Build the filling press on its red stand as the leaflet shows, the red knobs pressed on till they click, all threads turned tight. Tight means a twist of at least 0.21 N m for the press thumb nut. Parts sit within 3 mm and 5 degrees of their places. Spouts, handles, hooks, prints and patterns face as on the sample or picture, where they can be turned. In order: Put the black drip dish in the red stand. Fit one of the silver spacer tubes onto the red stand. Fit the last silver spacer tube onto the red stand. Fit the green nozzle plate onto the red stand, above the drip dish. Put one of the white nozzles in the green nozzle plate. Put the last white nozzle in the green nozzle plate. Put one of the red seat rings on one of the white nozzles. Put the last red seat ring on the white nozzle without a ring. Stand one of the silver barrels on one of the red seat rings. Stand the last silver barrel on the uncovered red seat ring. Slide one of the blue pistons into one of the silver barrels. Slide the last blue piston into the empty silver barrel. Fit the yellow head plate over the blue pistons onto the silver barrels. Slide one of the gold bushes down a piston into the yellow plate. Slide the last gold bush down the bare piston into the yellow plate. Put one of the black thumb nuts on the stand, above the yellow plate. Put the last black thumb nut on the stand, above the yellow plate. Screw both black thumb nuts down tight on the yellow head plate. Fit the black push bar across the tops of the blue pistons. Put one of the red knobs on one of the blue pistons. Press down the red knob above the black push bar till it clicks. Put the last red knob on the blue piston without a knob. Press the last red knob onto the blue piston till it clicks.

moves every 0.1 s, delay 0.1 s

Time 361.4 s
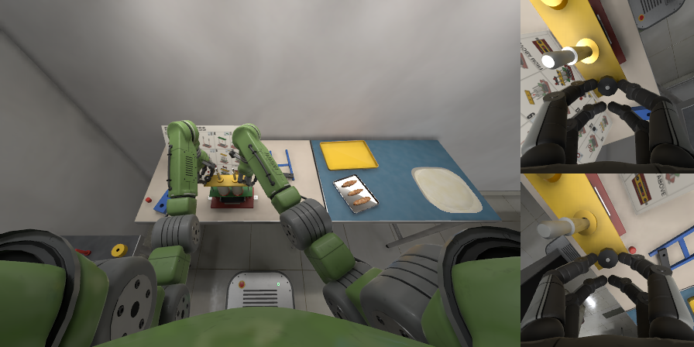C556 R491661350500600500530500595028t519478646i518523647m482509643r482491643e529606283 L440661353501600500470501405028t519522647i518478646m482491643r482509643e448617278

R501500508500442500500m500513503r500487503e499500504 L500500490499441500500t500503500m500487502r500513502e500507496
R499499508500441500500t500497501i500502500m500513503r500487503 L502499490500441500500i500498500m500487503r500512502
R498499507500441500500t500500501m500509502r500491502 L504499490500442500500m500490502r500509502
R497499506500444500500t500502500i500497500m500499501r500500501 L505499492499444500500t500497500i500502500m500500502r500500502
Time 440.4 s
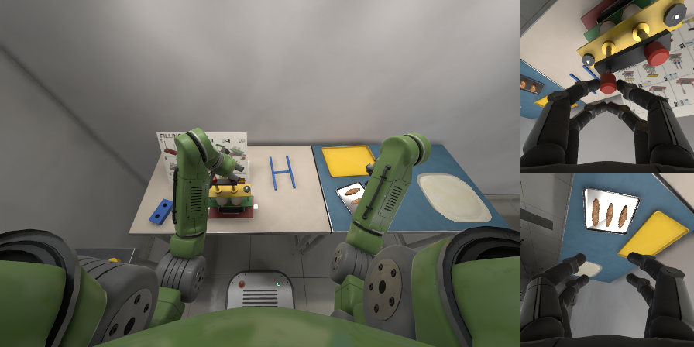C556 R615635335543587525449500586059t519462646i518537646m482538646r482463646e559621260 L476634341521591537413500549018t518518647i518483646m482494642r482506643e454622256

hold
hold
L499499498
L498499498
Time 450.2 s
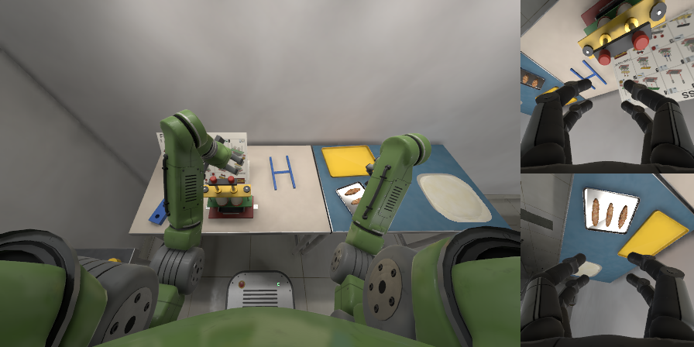C556 R615635335543587525449500586059t519462646i518537646m482538646r482463646e559620260 L471620342519590538411499546052t518534647i518466646m482466647r482534647e453614260

L453487508501492499500e490495510
L445490506501492499500i500498500e487497509
L441493503501492500500
L440496499501492500500
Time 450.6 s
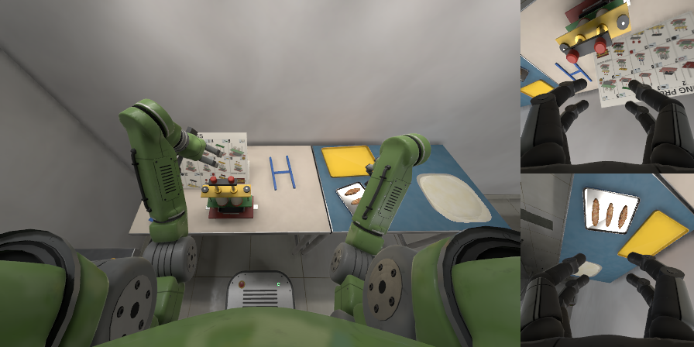C556 R615635335543587525449500586059t519462646i518537646m482538646r482463646e559621260 L449616345516590541406501535059t518538647i518463646m482463647r482537647e448612264

L441497496502492500500
L442498493502491501500
L442500491501491501500
L442502489501491500500
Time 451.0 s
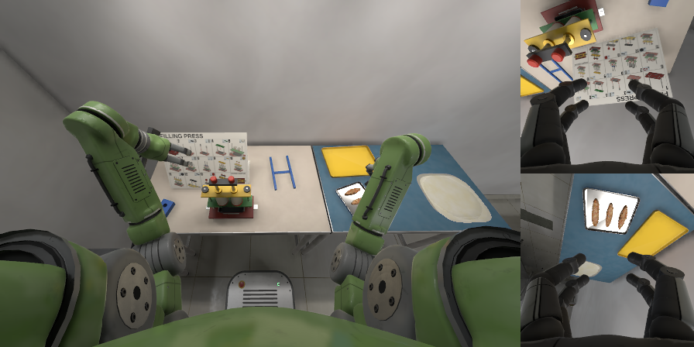C556 R615635335543587525449500586059t519462646i518537646m482538646r482463646e559621260 L423615343511589545403500524059t518538647i518462646m482463647r482537647e441612264

L442503487502491500500
L444504485502491501500
L447505484501491501500
L455506484501491500500e488501496
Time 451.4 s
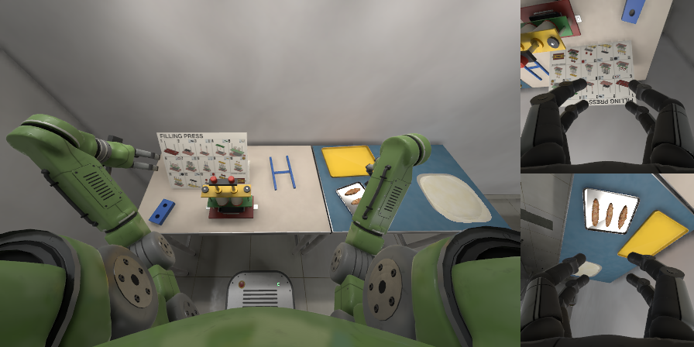C556 R615635335543587525449500586059t519462646i518537646m482538646r482463646e559621260 L398617337506588548401500511059t518538647i518462646m482463647r482538647e433613264

L463507485501491500500e492502494
L475508487501493501500
L485509490501495501500
L494505495501497501500
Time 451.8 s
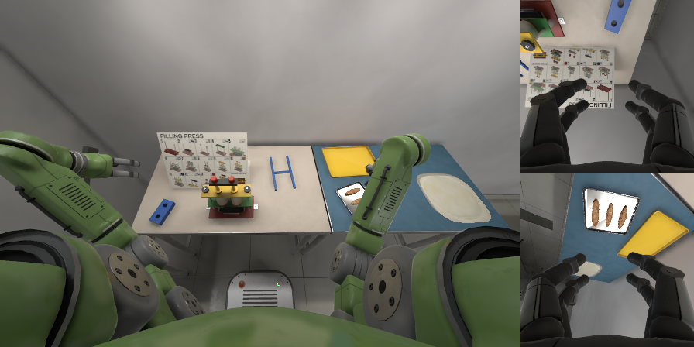C556 R615635335543587525449500586059t519462646i518537646m482538646r482463646e559621260 L386621332501587550400500500059t518538647i518462646m482463647r482538647e431615261

L499501498
hold
hold
hold
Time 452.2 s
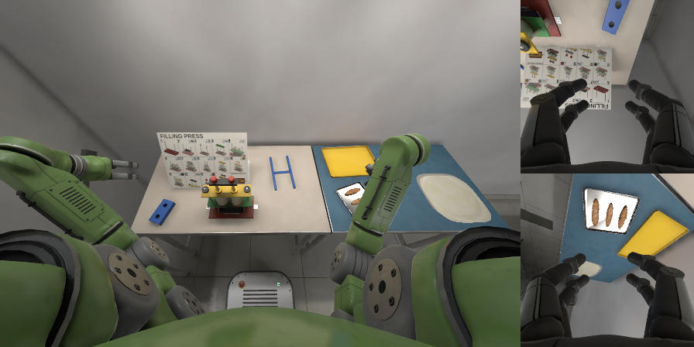C556 R615635335543587525449500586059t519462646i518537646m482538646r482463646e559621260 L386621332500587550400500499059t518538647i518462646m482463647r482538647e431615261

hold
L501499499
hold
hold
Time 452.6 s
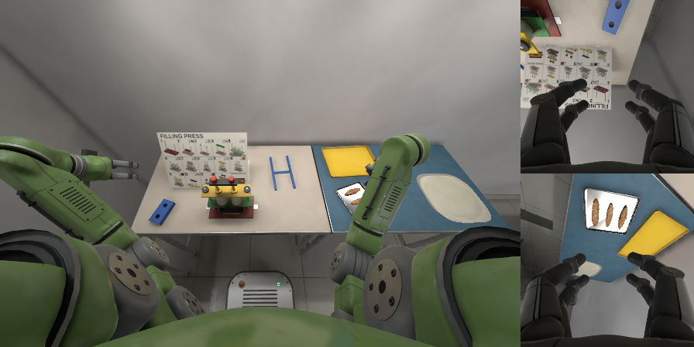C556 R615635335543587525449500586059t519462646i518537646m482538646r482463646e559621260 L386621332500587550400500499059t518538647i518462646m482463647r482538647e431615261

hold
hold
hold
hold
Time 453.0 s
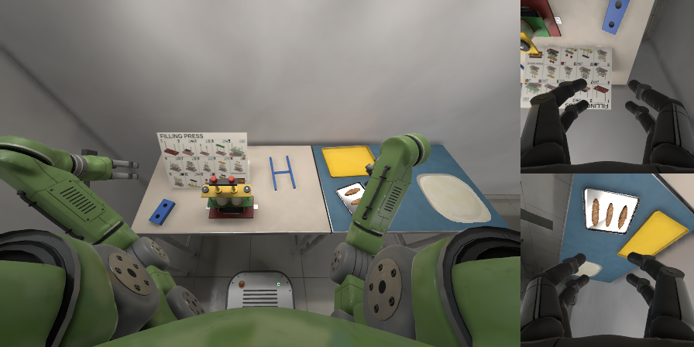C556 R615635335543587525449500586059t519462646i518537646m482538646r482463646e559621260 L386621332500587550400500499059t518538647i518462646m482463647r482538647e431615261

done
